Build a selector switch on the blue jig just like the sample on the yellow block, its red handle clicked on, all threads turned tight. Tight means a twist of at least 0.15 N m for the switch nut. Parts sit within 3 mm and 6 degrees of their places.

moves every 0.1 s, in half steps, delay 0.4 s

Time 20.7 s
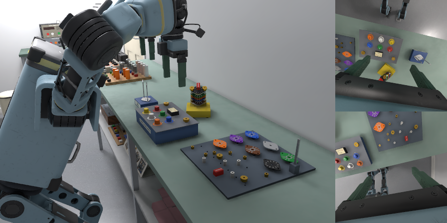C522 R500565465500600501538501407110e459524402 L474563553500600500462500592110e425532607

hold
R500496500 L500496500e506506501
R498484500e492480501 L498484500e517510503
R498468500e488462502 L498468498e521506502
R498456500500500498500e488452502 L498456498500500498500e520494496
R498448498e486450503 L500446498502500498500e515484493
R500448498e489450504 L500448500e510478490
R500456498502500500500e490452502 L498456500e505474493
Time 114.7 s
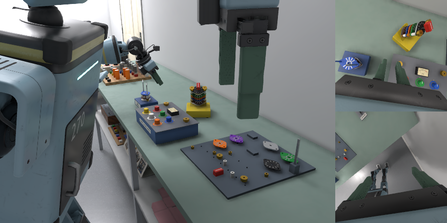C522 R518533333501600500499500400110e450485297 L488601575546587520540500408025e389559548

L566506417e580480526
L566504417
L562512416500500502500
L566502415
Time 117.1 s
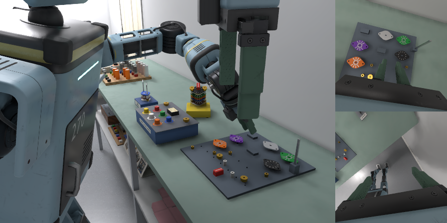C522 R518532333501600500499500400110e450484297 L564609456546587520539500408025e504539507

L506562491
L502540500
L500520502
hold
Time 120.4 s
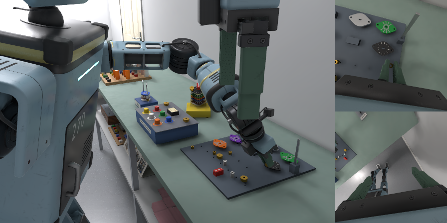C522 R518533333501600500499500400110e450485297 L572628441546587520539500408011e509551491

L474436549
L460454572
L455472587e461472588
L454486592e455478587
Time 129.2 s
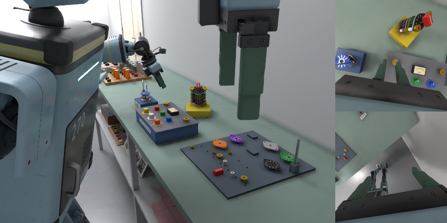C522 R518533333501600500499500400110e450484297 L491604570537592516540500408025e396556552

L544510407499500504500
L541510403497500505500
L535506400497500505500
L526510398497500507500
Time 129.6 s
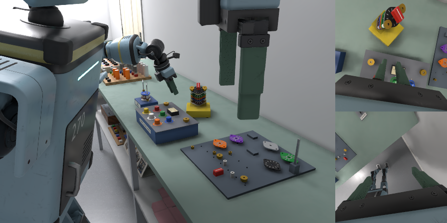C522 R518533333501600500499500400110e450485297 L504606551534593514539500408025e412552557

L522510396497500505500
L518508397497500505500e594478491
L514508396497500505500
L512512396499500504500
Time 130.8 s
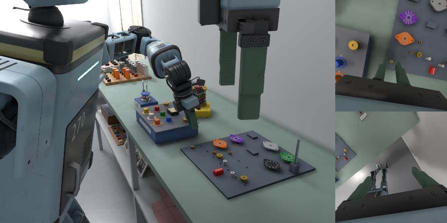C522 R518533333501600500499500400110e450484297 L517622490524597510540500408025e469546547

hold
hold
L498510500
L498520500
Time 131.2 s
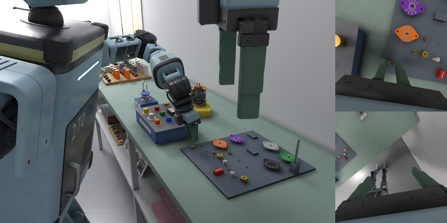C522 R518533333501600500499500400110e450484297 L517630489524597510540500408025e470548546

L500528500
L500532500e509508494
L500530500e511506494
L500520500
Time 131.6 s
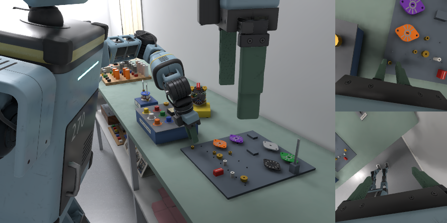C522 R518533333501600500499500400110e450484297 L517632489524597510539500408025e471549546

L500510500
hold
hold
L500500500500500500483
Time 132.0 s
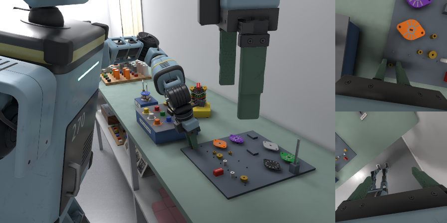C522 R518533333500600500499500400110e450485297 L517638489524597510539500408025e473551545

hold
hold
hold
hold
L500490500
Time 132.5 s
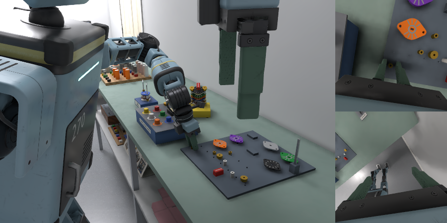C522 R518533333501600500499501400110e450485297 L517638489524597510539500408018e473551545

L500478500
L500466500
L498460500
L500466500
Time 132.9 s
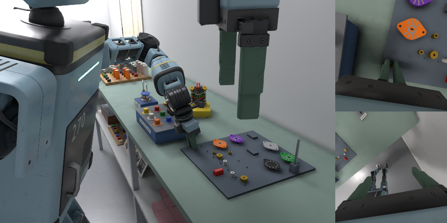C522 R518533333501600500499500400110e450485297 L517638489524597510539500408011e472551545

L500476500
L500488500
hold
hold
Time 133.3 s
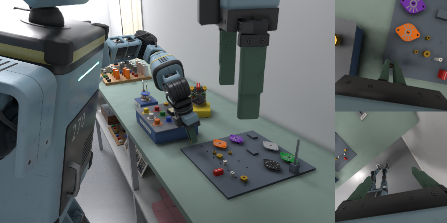C522 R518533333501600500499500400110e450485297 L517630489524597510539499408011e470548547

L500484500
L501464504
L499442514e476474513
L495428529
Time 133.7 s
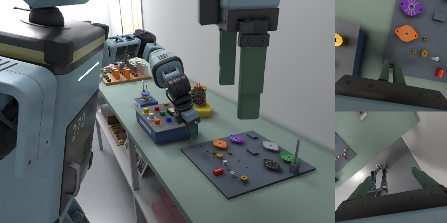C522 R518533333501600500499500400110e450485297 L517628489524597510539499408011e470548547

L492436558
L489454583
L487472598
L486484602
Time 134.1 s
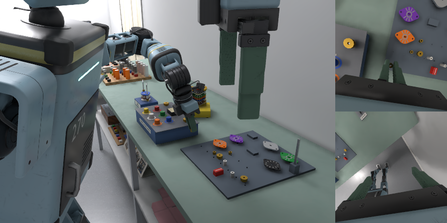C522 R518533333501600501499501400110e450485297 L517616492524596510539499408011e464543550

L482490603
L480490603
L474490600
L467490597
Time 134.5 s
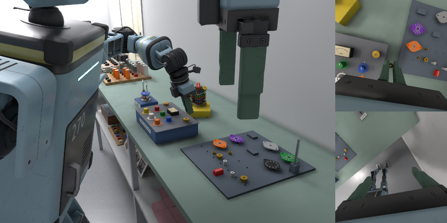C522 R518533333501600501499501400110e450485297 L514609512524597510539499408011e443545557

L459490597e420522496
L454492596e421528490
L449492591e428524487
L445490587e432520484
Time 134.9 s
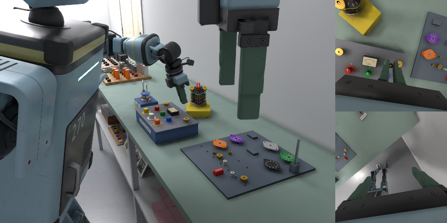C522 R518533333501600501499501400110e450485297 L508607535524597510539499408011e424549558

L442488586e440516482
L438492584e446514481
L440488584e450514481
L438492586
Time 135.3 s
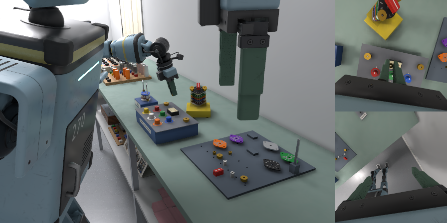C522 R518532333501600501499501400110e450484297 L497604556524597510540499408011e407554556

L440490586
L440490584e475506488
L440490584e482506491
L442490584e489504494
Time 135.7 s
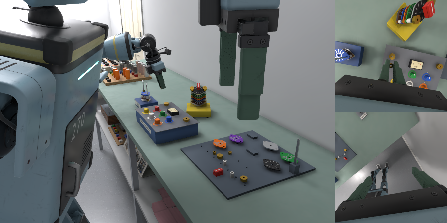C522 R518533333501600500499500400110e450485297 L484602575524597510540499408011e396557552

L445494579
L453502567
L471514542
L487526519
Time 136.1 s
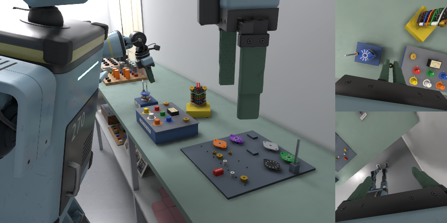C522 R518532333501600501499501400110e450484297 L470600594524597510540499408011e392558550

L497518505
hold
hold
hold
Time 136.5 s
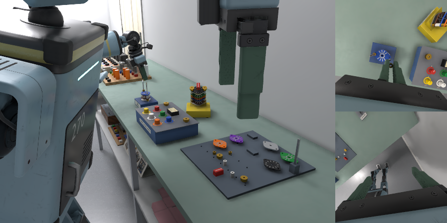C522 R518533333501600501499501400110e450485297 L463603604524597510539500408011e392557550

hold
L504502501
L509502503
L509502504
L509504504
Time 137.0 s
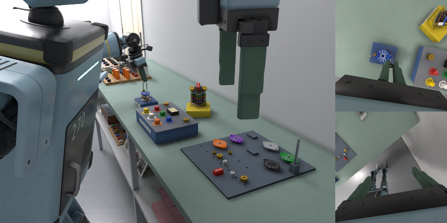C522 R518533333501600500499500400110e450485297 L463604604523597510540500408011e391557550

L507506503
L504506501
L502508500
L500508500
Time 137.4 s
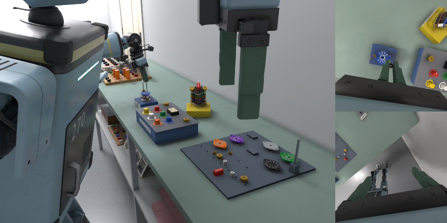C522 R518533333501600500499500400110e450485297 L465604605523597510540500408011e393557550

L500506500
hold
hold
hold
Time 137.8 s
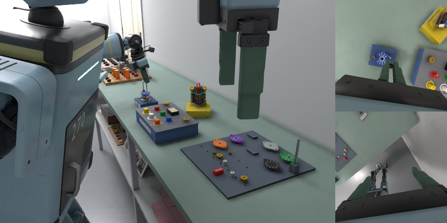C522 R518533333501600500499500400110e450485297 L466606605523597510540500408011e394557551

L500518500e500510498
L500538500e499518496
L500552500
L500558500
L500546500
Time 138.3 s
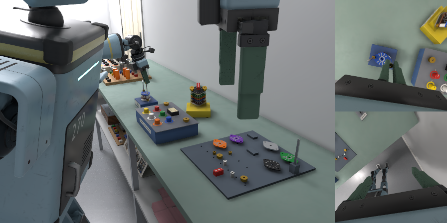C522 R518533333501600500499500400110e450484297 L466607605524597510540500408011e394558551

L500530500500500498509
L500514500
hold
L500500500
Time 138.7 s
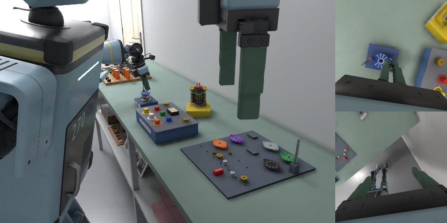C522 R518533333501600500499500400110e450485297 L466618605523597510540500408011e394560550

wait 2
L491486496
L480468491e480498491
L474444489e475500488
L477426486500500500540
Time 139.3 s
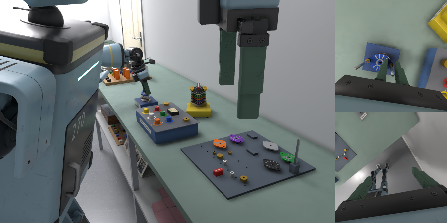C522 R518533333501600500499500400110e450485297 L466621605524597510540499408020e394560550

L498422476500500500540
L525428461502500498540
L548460442502500498540e502498502
L562494426501500496531e504508501
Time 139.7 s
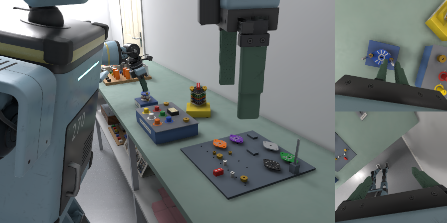C522 R518533333501600500499500400110e450485297 L461612603524596510540500408020e389559548

L569510418501500496500e509504504
L568510416501500496500e518502509
L568510416501500494500e525500512
L570508416503500493500e529494515
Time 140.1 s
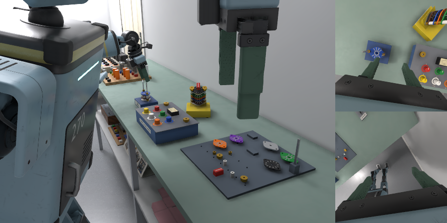C522 R518533333501600500499500400110e450485297 L468600592526596511540500408077e388558548

L568508416503500495500e536494518
L567510419501500496500e546496520
L569510418501500494500
L568508416501500494500
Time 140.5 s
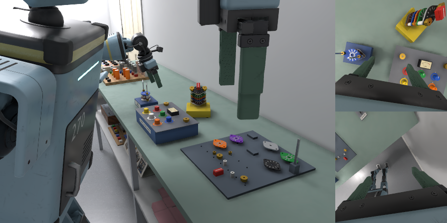C522 R518533333501600500499500400110e450484297 L483602574530595513540500408086e393558551

L566510417501502494500
L568508416501502494500
L566508415501500496500
L566508415503500495500
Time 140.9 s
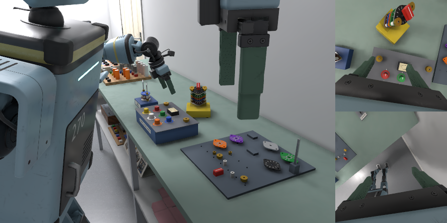C522 R518533333501600500499500400110e450485297 L498604555534593515540500408086e405555555

L564510413503500493500
L562510414501500494500
L559508412501500496500
L559508412503500495500e616472477
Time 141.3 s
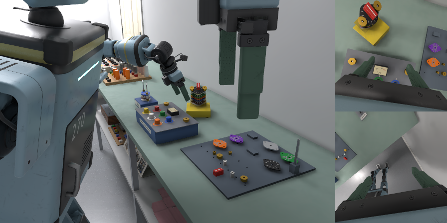C522 R518533333501600500499500400110e450485297 L513606536537591516539500408086e425549558

L559510410503500493500e616472467
L557510412503500493500e610480458
L554526415501500496500e605494450
L549542424501500496500e594504448
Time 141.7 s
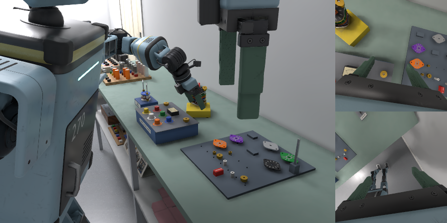C522 R518533333501600500499500400110e450485297 L527608516541590517539500408086e450544555

L533566447501500496500e569520457
L519572470e543530470
L508560488e521528484
L500544498e511520492
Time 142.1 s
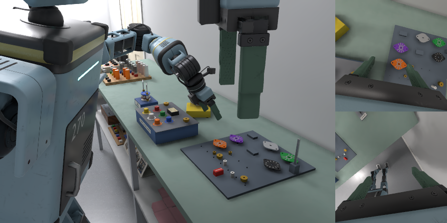C522 R518532333501600500499500400110e450485297 L539613497545587519540500408086e474542544

L500520500
hold
hold
hold
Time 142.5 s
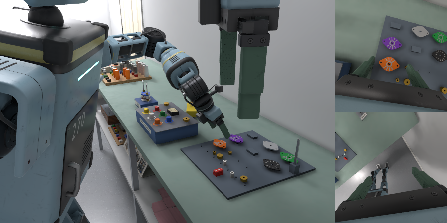C522 R518533333501600500499500400110e450485297 L543627491546587520540500408086e480547539

hold
L500510500
L500520500
L500530502
L500534502
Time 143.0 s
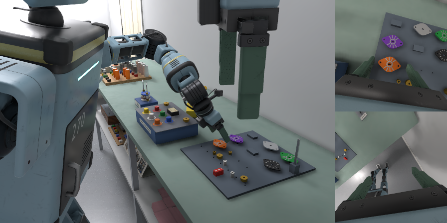C522 R518533333501600500499500400110e450485297 L542628491546587520539500408086e481547539

L500528500
L500520500
L500510500
hold
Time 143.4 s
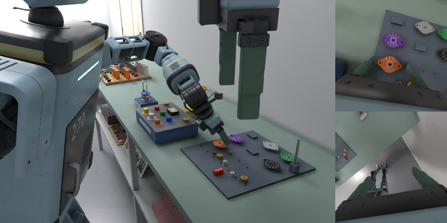C522 R518533333501600500499500400110e450485297 L543633491546587520540500408086e481550538

hold
L500500500500500500483
hold
hold
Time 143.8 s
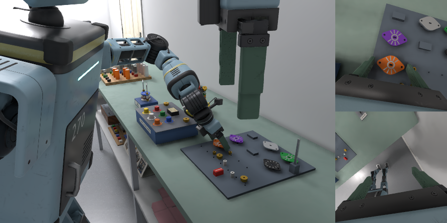C522 R518533333501600500499500400110e450485297 L543637492546587520539500408086e482552538

hold
hold
L500490500
L500478500
L500466500e495478505
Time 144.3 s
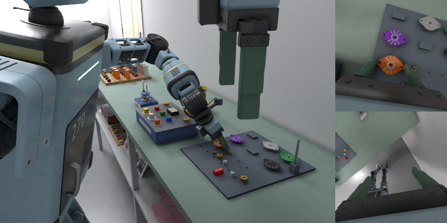C522 R518533333501600500499500400110e450485297 L543637492546587520539500408073e482552538

L500460500
L500466500
L498478500
L500488500
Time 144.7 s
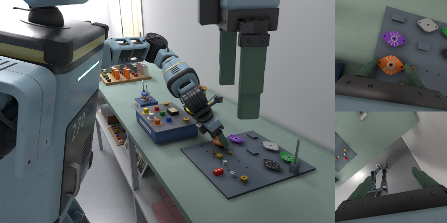C522 R518533333501600500499500400110e450484297 L543633491546587520539500408073e481550539

hold
hold
L500482500
L499462504
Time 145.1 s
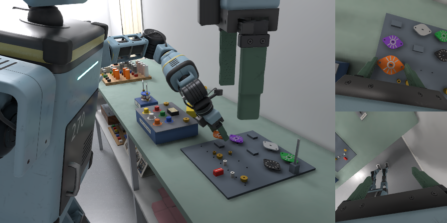C522 R518533333501600500499500400110e450484297 L542627492546587520540500408073e480547540

L493440516
L483428531e457468530
L470438558e431476543
L460458580e404494554
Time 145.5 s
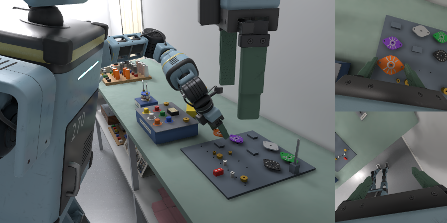C522 R518533333501600500499500400110e450484297 L542623492546587520539500408073e479545541

L454476592e393508550
L452488596
L450492596
L450490594
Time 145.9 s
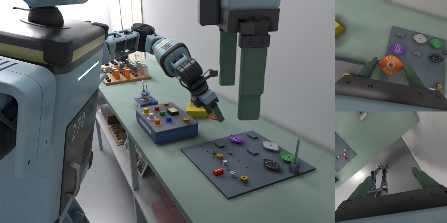C522 R518533333501600501499501400110e450485297 L537610504546587519539500408073e464541550

L448490593
L443490592
L441492590e392530497
L439492588e398532488
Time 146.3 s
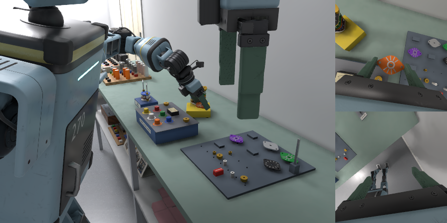C522 R518533333501600501499501400110e450485297 L526607525546587519539500408073e438546558

L436492585e405528481
L434492583e410526476
L430494582
L431488580
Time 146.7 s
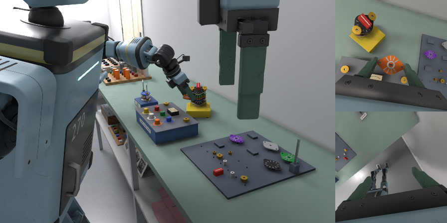C522 R518533333501600501499501400110e450484297 L513605546546587520540500408073e414553557

L430490582
L430492582500500500500e446514471
L430490582
L429490580
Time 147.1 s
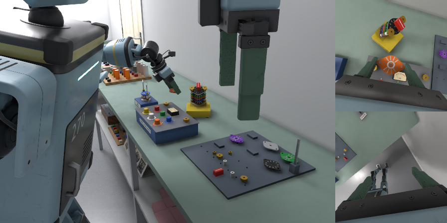C522 R518533333501600501499501400110e450484297 L498603564546587520540500408073e396557552

L429492580e468504479
L431492582e477506484
L430490582e486508488
L431492580
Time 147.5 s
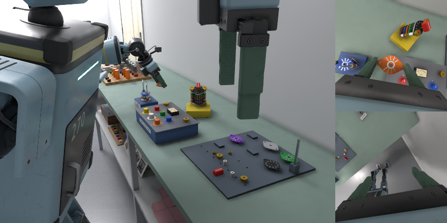C522 R518533333501600501499501400110e450484297 L482601582546587519540500408073e385559546

L436496573
L444502563
L465518541
L487526517
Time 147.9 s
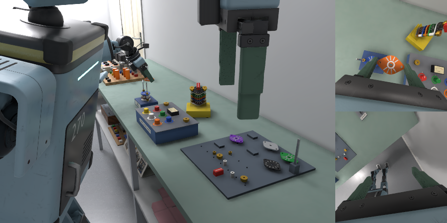C522 R518533333501600501499501400110e450485297 L466599600546587519540499408073e381560543

L497518505
hold
L500502500
Le500506498
